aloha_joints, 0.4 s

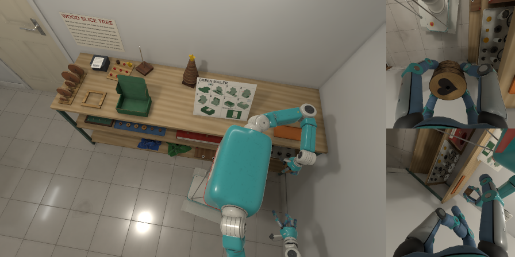R joints 30 59 -33 122 112 -56 -38, 346 -126 965, -9 88 -47, 19 48 85, 0, tips 0 23 84, 73 0 123, 0 12 125, -67 0 127. L joints 74 54 -64 131 89 -93 51, 330 167 956, 0 0 -100, -76 65 0, 48, tips 0 32 123, 38 0 123, 0 -30 122, -25 0 123. Torso joints 439. Base. Camera -179 -366 2176, -10 43 -90, 95 32 5
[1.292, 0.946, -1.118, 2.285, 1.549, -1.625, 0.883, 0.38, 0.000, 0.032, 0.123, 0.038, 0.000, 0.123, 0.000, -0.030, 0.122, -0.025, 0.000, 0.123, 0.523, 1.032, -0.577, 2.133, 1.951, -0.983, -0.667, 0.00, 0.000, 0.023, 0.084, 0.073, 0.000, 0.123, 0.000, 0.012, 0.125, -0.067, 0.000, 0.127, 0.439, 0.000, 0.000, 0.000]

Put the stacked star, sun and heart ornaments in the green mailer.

[1.291, 0.948, -1.116, 2.288, 1.550, -1.625, 0.884, 0.27, 0.000, 0.019, 0.119, 0.016, 0.000, 0.117, 0.000, -0.012, 0.116, -0.006, 0.000, 0.114, 0.522, 1.034, -0.576, 2.137, 1.950, -0.982, -0.666, 0.00, 0.000, 0.023, 0.085, 0.073, 0.000, 0.124, 0.000, 0.007, 0.124, -0.067, 0.000, 0.127, 0.439, -0.030, -0.003, 0.033]
